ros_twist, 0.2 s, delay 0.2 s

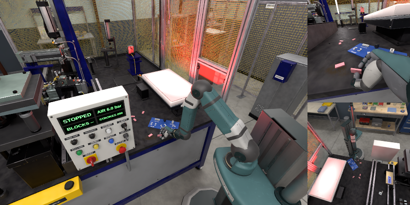R 418 -362 0, 70 -3 -71, -4 -100 0, 9, tips 18 29 106, 18 64 108, 6 43 74. Base. Camera 501 415 871, -5 -81 -58, -100 7 -1

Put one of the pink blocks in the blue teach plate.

twist: {linear: {x: 0.000, y: 0.000, z: 0.000}, angular: {x: 0.00, y: 0.00, z: 0.00}}
gripper: {position: 0.001}
thumb: {thumb_x: 0.000, thumb_y: 0.005, thumb_z: 0.000}
index: {index_x: -0.001, index_y: -0.020, index_z: 0.002}
middle: {middle_x: 0.000, middle_y: 0.000, middle_z: 0.000}
cmd_vel: {linear: {x: 0.000, y: 0.000}, angular: {z: 0.00}}
